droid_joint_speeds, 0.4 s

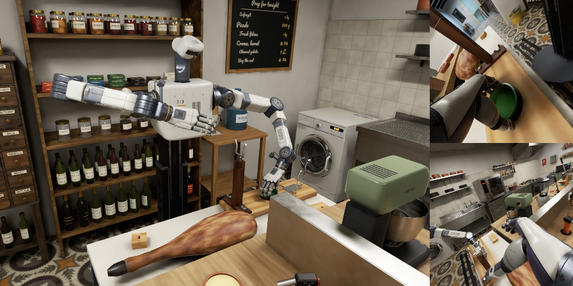R joints 135 62 -130 118 -9 34 170, 429 -92 512, -40 72 -56, 81 57 14, 96, tips 16 -12 123, 21 106 124, 4 106 125, -12 107 121, -28 104 102. L joints -3 78 -36 101 115 -44 -99, 337 368 53, 9 0 -100, -5 100 -1, 83, tips 15 1 125, 21 -99 125, 4 -95 125, -12 -92 122, -27 -92 108. Torso joints 818. Base. Camera 1429 -593 841, -82 47 -34, 49 87 3

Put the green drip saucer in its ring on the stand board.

[0.01, 0.01, 0.00, 0.01, 0.00, 0.00, 0.00, 0.00, 0.000, 0.000, 0.000, 0.000, 0.000, 0.000, 0.000, 0.000, 0.000, 0.000, 0.000, 0.000, 0.000, 0.000, 0.000, -0.02, 0.05, 0.01, 0.05, 0.02, 0.02, 0.01, 0.31, 0.001, -0.030, 0.000, -0.002, 0.019, 0.003, -0.002, 0.007, 0.000, 0.000, 0.000, 0.000, 0.000, 0.000, 0.000, 0.000, 0.000, 0.000, 0.000]
